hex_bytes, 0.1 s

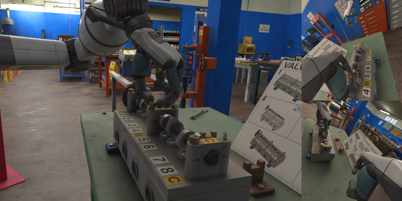R 218 76 132, -1 100 0, 43 0 90, 10, tips 24 37 133, 26 80 135, 9 54 92. L 18 132 517, 0 100 0, -81 0 59, 3, tips 24 -41 132, 28 -72 135, 9 -56 78. Base. Camera 297, 1 23 97, 100 -4 0

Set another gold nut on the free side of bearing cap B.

800800800800800800EAC800800800800800800800800800800800800800800800F6080080080080080080080080080E800800800
